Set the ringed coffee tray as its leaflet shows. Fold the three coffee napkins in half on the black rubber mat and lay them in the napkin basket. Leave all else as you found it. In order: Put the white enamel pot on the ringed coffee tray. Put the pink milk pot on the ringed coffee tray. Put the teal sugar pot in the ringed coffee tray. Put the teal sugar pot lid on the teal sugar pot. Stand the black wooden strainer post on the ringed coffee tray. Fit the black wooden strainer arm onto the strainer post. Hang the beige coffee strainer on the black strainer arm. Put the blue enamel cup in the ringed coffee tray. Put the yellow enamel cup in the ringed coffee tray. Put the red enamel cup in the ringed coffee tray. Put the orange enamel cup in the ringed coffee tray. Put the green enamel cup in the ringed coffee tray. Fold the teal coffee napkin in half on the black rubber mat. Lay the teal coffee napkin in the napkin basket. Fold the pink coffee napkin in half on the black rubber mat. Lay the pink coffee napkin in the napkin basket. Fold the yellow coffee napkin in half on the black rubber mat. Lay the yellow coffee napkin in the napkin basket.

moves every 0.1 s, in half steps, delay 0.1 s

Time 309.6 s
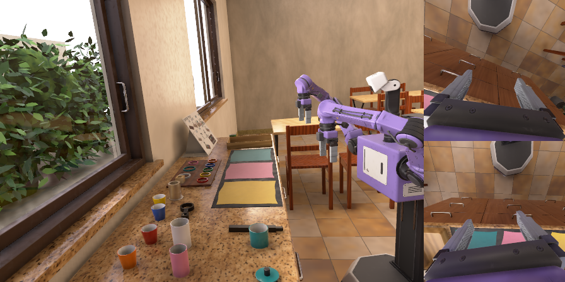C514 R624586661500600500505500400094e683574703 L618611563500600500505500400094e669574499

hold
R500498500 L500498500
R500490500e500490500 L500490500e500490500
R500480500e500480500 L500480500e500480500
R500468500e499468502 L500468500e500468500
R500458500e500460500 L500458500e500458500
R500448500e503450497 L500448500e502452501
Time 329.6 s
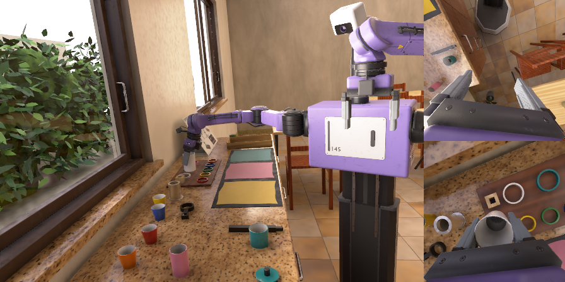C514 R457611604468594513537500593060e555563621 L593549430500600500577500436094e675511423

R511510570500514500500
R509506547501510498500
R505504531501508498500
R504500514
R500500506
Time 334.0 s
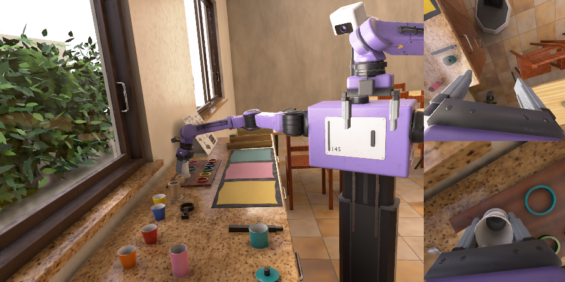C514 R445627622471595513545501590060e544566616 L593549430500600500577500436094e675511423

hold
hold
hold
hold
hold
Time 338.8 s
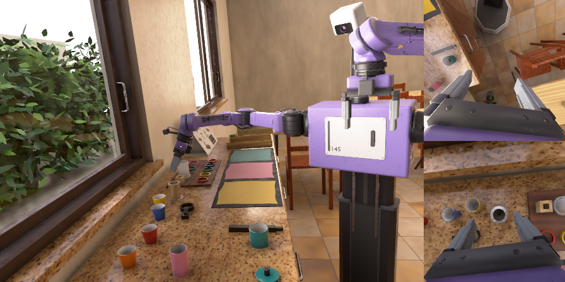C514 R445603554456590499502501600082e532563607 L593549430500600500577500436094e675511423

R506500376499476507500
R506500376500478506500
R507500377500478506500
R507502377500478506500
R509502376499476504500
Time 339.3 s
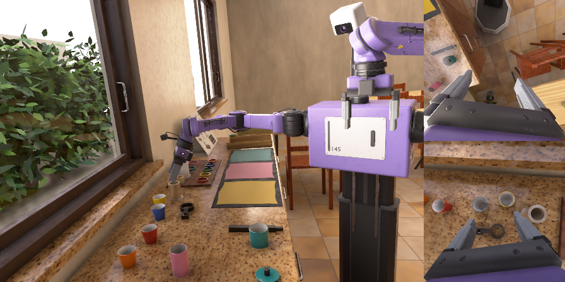C514 R446603526452587491483501599082e521563596 L593549430500600500577500436094e675511423

R509502376498476506500
R512502376498476506500
R513504377499478504500
R513504377499478504500
R513504377497478503500
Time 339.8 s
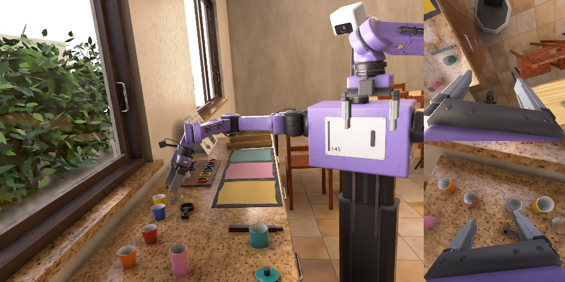C514 R449604497452586482466500594082e512564580 L593549430500600500577500436094e675511423

R513504377496478505500
R516504377496478505500e475508415
R516504377499478504500e480512412 Le499502502
R516504377499478504500e487512410
R516504377497478503500e491506408
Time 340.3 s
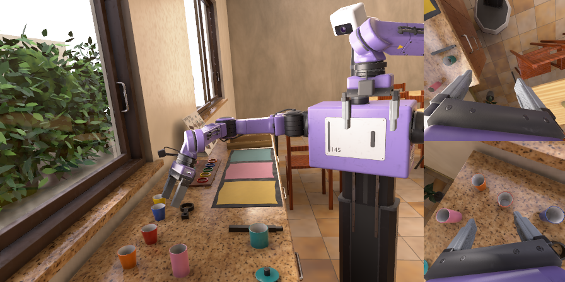C514 R452605469453584473450500587082e507565560 L593549430500600500577500436094e675511424

R516506377497478503500e499506409
R515506378497476503500e504508406
R516508380496478505500e510508406
R515520384496478505500e515514405
R514538394497480503500
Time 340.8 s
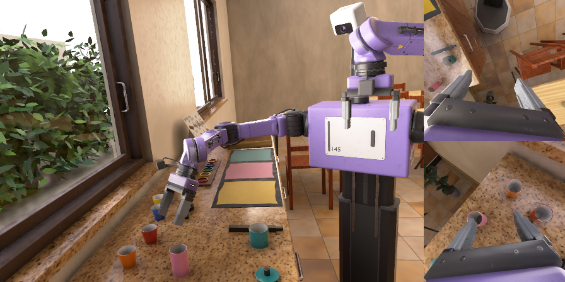C514 R456607441458583464435500576082e508567537 L593549430500600500577500436094e675511423

R510564424497486503500
R504584456
R500590484499498502500
R498582499e506534492
R499568504e504532495
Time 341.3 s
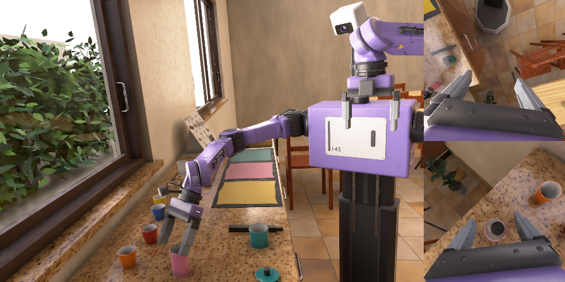C514 R457623427460582460429500571082e511573527 L593549430500600500577500436094e675511423

R499552502
R500536500
R500524500
hold
hold
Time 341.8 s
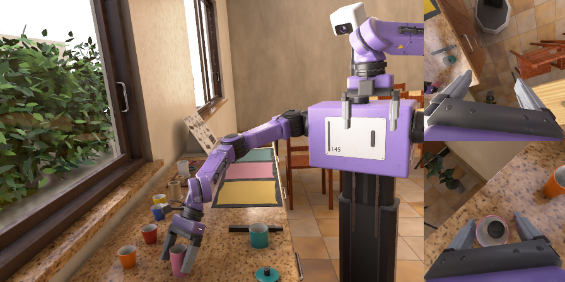C514 R457633427460582460429500571082e512577526 L593549430500600500577500436094e675511424

hold
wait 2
R503496500500498500500
R506492500500498500494
hold
R503496500500500500494
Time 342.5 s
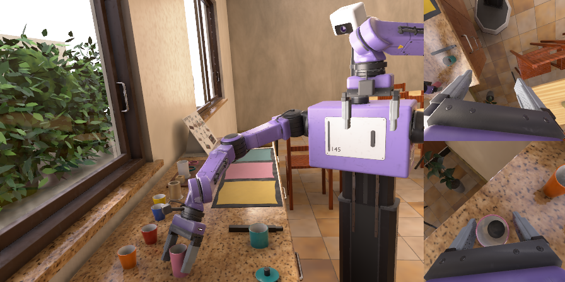C514 R458632427460582459429500570076e512576527 L593549430500600500577500436094e675511424

hold
R501500498500500500494
hold
R500500500500500500494
hold
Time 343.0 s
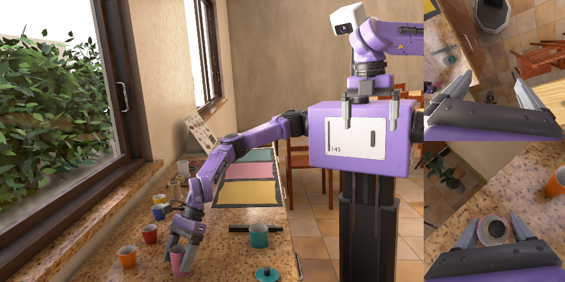C514 R458632427460582459429500570060e512576527 L593549430500600500577500436094e675511424

R500500500500500500494
hold
R500500500500500500494
hold
R500500500500500500494
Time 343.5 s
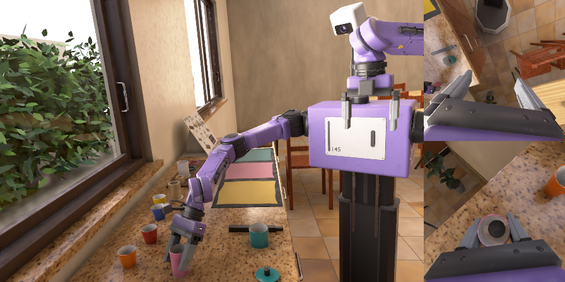C514 R458632427460582459429500570053e512576527 L593549430500600500577500436094e675511424

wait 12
R499502502
hold
hold
R500490500
R500478500
R500450500
R502426501e494474508
R500402503e494468510
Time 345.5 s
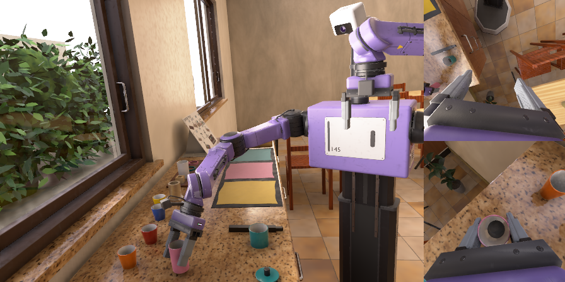C514 R458624427460582459429500570052e511573528 L593549430500600500577500436094e675511424

R498390509e494466513
R488392529500504500500
R483406554500510500500
R471436583500516500500
R465462602500520500504
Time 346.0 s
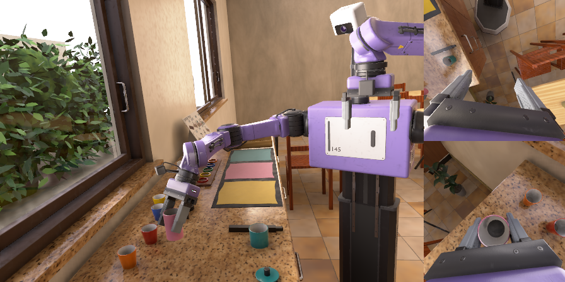C514 R455603436457582461432500574052e508565536 L593549430500600500577500436094e675511423

R461484614501520498500e486494588
R460496618501522498500e491500590
R460500618501522498500e496502588
R460500618500522500500e501500585
R461500617500522500500e504500582
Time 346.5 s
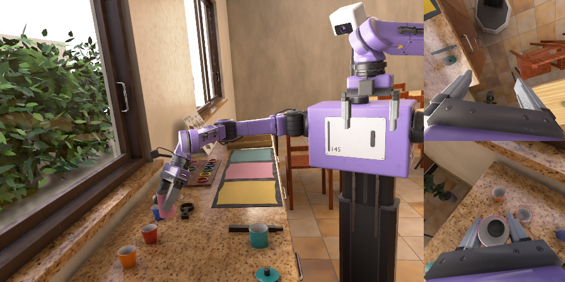C514 R446600462452582468445500584052e506564556 L593549430500600500577500436094e675511423

R462500618500522500500e510498577
R462500618501522498500e511500573
R461500619501522498500
R462500618501522498500
R462498618500522500500
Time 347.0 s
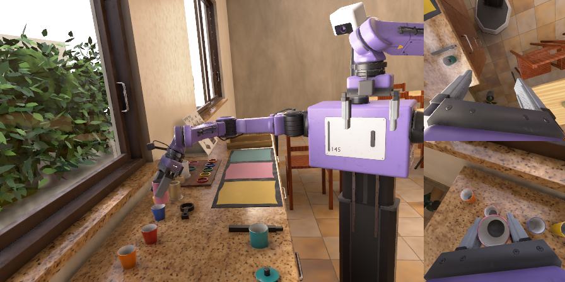C514 R437600489447582477461500592052e510564573 L593549430500600500577500436094e675511424

R468498617500522500500
R470498619500522500500
R474498620501522498500
R477498620501522498500
R481500621500522500500
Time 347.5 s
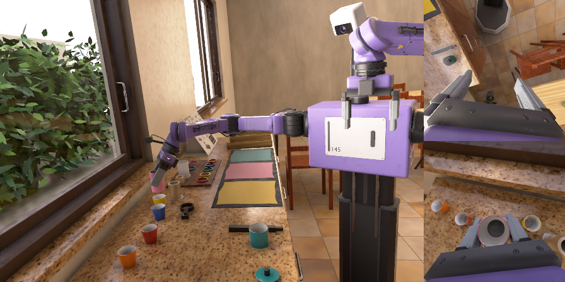C514 R430600516444582487477500597052e515564587 L593549430500600500577500436094e675511424

R483498622502522501500
R487498623502522501500
R490498623500524500500
R495500622500524500500
R498498622500524500500e539492544 Le501500498
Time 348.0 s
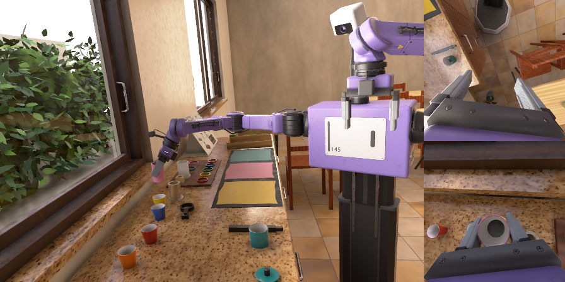C514 R427600544442582497495501600052e524564599 L593549430500600500577500436094e675511424

R504498622501522498500
R505498623501522498500
R509498621500522500500
R512498621500524500500
R517498622500524500500
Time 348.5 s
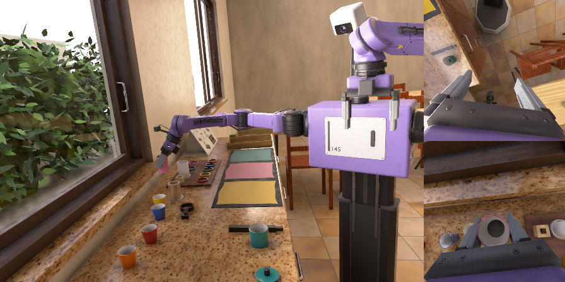C514 R428600572443582507513501599052e533563608 L593549430500600500577500436094e675511423

R519500622500522500500
R522500622500522500500
R524500620500522500500
R524500620501522498500
R524500620503522500500
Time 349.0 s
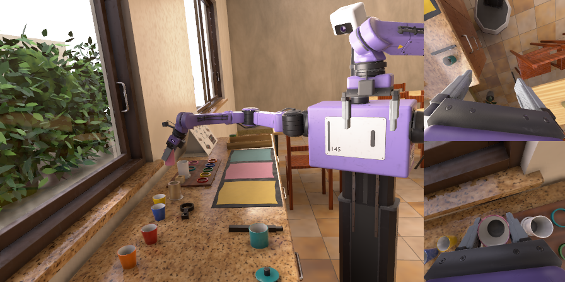C514 R433600600445582517530501595052e543563615 L593549430500600500577500436094e675511423

R524498620502524501500
R525498621500524500500
R526500620500522500500
R526500620500522500500
R528502618500522500500
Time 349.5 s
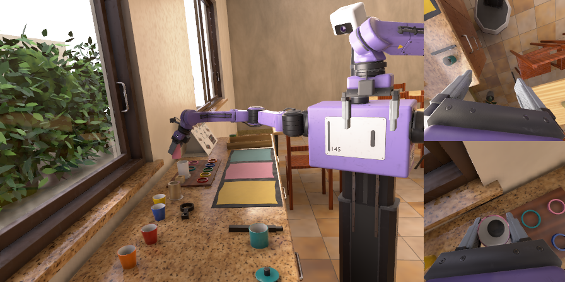C514 R439600628449582526547501588052e550563618 L593549430500600500577500436094e675511423

R528502618500520500500
R531506618503520500500
R532508617503520500500
R533508615502518501500e507510504
R535510616500518500500e500512500
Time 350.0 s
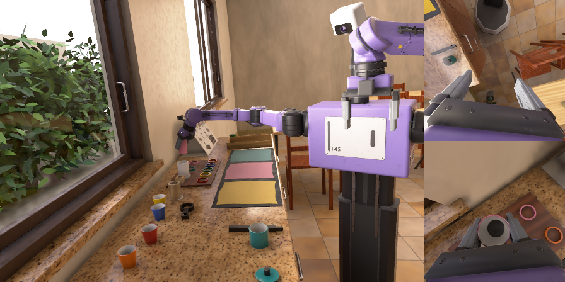C514 R445602655454582534560500580052e553563619 L593549430500600500577500436094e675511423

R535514616500518500500e493510496
R536520612500518500500e490508494
R530536594502514501500e487516494
R523554572503510500500
R513568543503506500500
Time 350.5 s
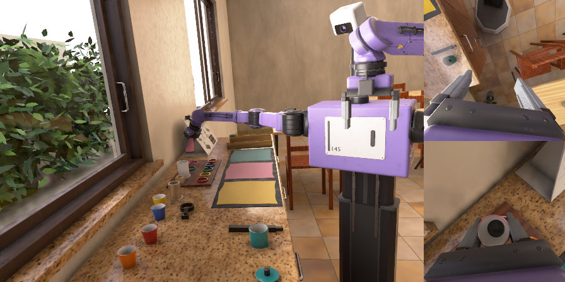C514 R453609679459582539569500572052e550567618 L593549430500600500577500436094e675511423

R506570518
R502562504
R500548500
R500534497
R501520498
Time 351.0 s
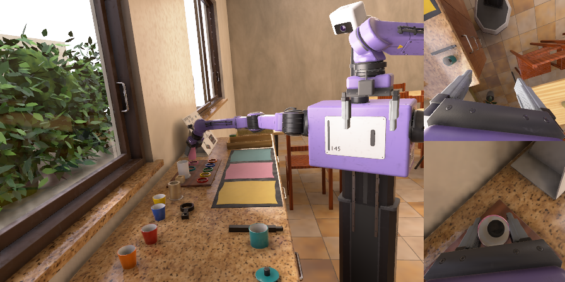C514 R453622681459582540570500571052e548570617 L593549430500600500577500436094e675511423

R501510498
hold
hold
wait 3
R503502500498500499500
R503504500498500496500
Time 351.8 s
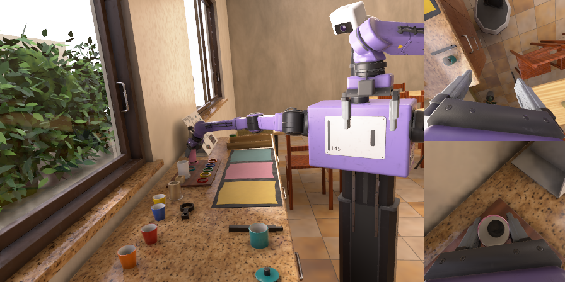C514 R453624681459582540570500571052e548571617 L593549430500600500577500436094e675511423

R504506501500500494500
R503506500500500494500
R503508500
R501508498
R502508501
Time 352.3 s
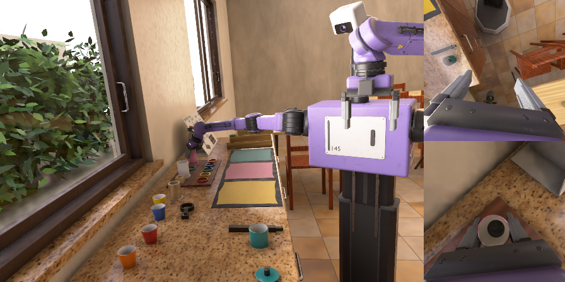C514 R454625681462584540570498571052e547571616 L593549430500600500577500436094e675511423

R502508501
R500508500
R500510500
R501510498
R501510498
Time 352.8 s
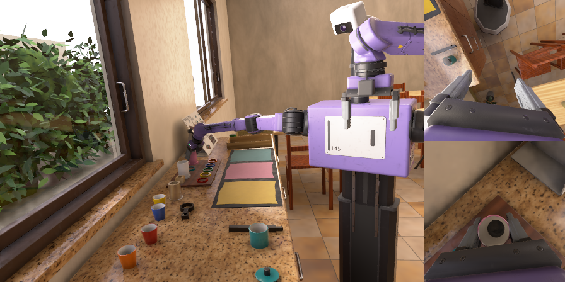C514 R454628681462584540570498571052e546572616 L593549430500600500577500436094e675511423

R501508498
R502508501
hold
hold
R499502502
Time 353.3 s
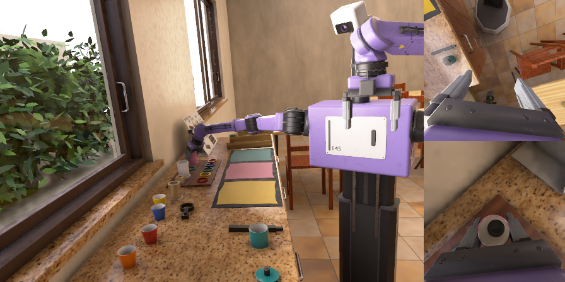C514 R454628681462583540570498572052e546572616 L593549429500600500577500436094e675511423

hold
hold
hold
hold
hold
R502502501500500500523
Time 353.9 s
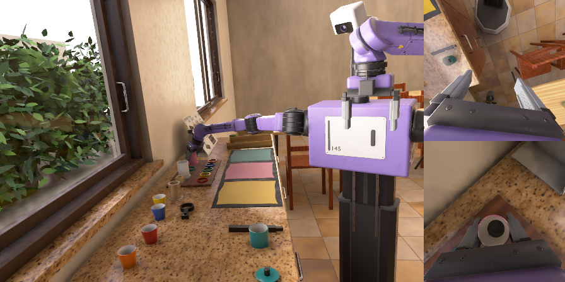C514 R454628681462583540570498571052e546572616 L593549430500600500577500436094e675511423

hold
hold
hold
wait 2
R500488500
R500474500
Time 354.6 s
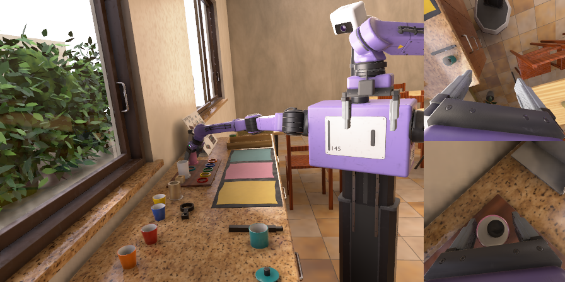C514 R454628681462583540570498571075e546572616 L593549430500600500577500436094e675511423

R500448500
R501426498
R500402494
R498392487
R493398462500494500500e519470508
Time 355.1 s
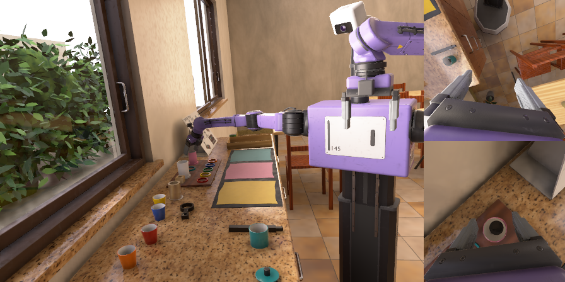C514 R454613681462583540570498571075e548565618 L593549430500600500577500436094e675511423

R489416433498488499500e522478511
R485446403498484499500e530490515
R484472386498480499500e528492513
R482490377497480497500
R482496374497478497500
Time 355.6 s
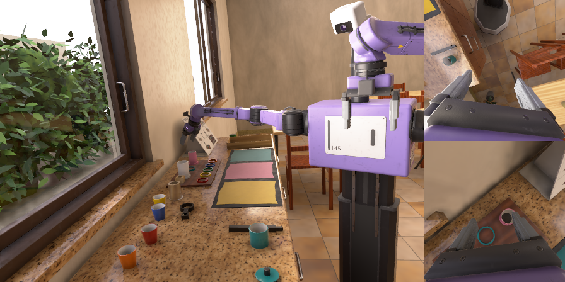C514 R451599663459584535562498578075e555562620 L593549430500600500577500436094e675511423

R482498374497478497500
R483498375497478497500
R486498372495478496500
R487498371495476496500e494502498
R490500370497476497500
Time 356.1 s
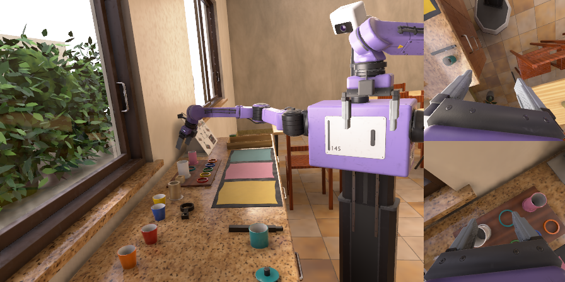C514 R448598634455585527548498588075e556560620 L593549430500600500577500436094e675511423

R494500371497476497513
R499502372497476497500
R501502372497476497500
R504502372497474497500
R506502373498474496500
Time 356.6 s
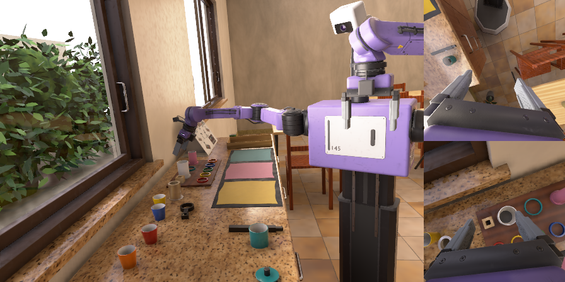C514 R447598605453586517531499595088e553559619 L593549430500600500577500436094e675511423

R510502374498474496500
R513502374498474496500
R514502375500474497500
R517502375500474497500
R519504377500474497500
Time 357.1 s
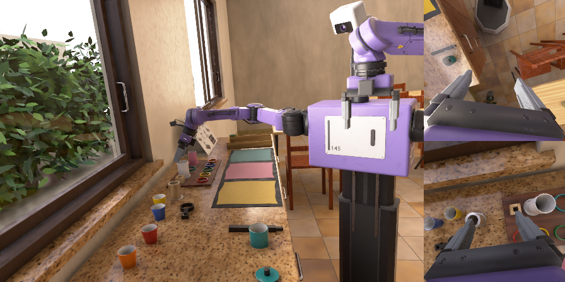C514 R449598577452588506510498599088e546559616 L593549430500600500577500436094e675511423

R523504378498472496500
R523504378498472496500
R526504377500472497500
R526504377500472497500
R526504377500474497500
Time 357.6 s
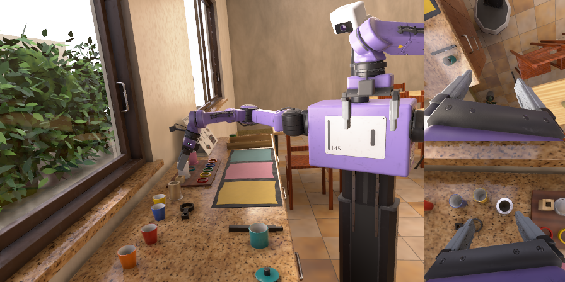C514 R454599548454589496489498599088e536560610 L593549430500600500577500436094e675511423

R529504377498472496500
R530506378500472497500
R535506380498472499500
R539506381498472499500
R545508383500472497500
